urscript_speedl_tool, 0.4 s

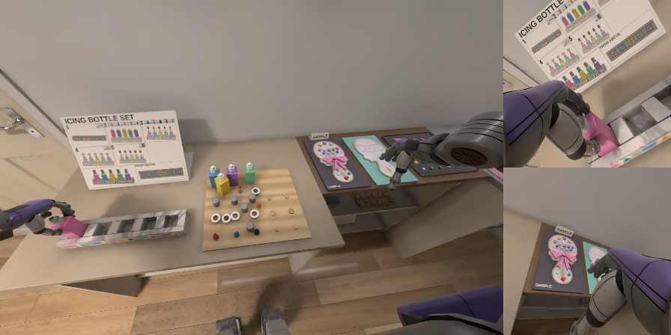R 394 368 313, 0 100 0, 34 0 94, 96, tips 15 -12 123, 21 106 124, 4 106 125, -13 107 122. L -587 506 215, 0 100 0, 12 0 -99, 36, tips 15 -20 124, 23 -71 125, 6 -72 125, -10 -43 55. Base. Camera 1430, 0 75 66, 100 0 0

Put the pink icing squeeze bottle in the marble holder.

speedl(in_tool([0.000, 0.000, 0.000, 0.00, 0.00, 0.00]), a=5) # right
rq_move(0) # right
set_thumb([0.000, 0.000, 0.000]) # right
set_index([0.000, 0.000, 0.000]) # right
set_middle([0.000, 0.000, 0.000]) # right
set_ring([0.000, 0.000, 0.000]) # right
speedl(in_tool([0.000, 0.000, 0.042, 0.00, 0.00, 0.00]), a=5) # left
rq_move(198) # left
set_thumb([0.000, 0.000, 0.000]) # left
set_index([0.000, 0.000, 0.000]) # left
set_middle([0.000, 0.000, 0.000]) # left
set_ring([0.000, 0.000, 0.000]) # left
set_base([0.000, 0.000, 0.000])
